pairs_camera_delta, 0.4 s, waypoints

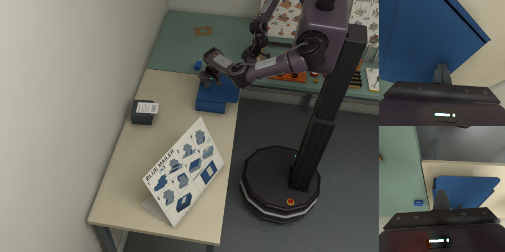R 295 -322 2132, -37 57 73, -5 78 -63, 0. L 96 -226 2131, -15 48 86, -93 22 -29, 0. Base. Camera 2382, 0 -65 -76

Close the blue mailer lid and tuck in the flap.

R: position x=-10 y=+86 z=-21 rotation rx=+0.9 ry=+2.2 rz=-6.8 | L: position x=+0 y=+9 z=+7 rotation rx=-0.1 ry=+0.2 rz=-0.1 grip=+5 | base forward=+0 left=+0 turn_left=+0.0
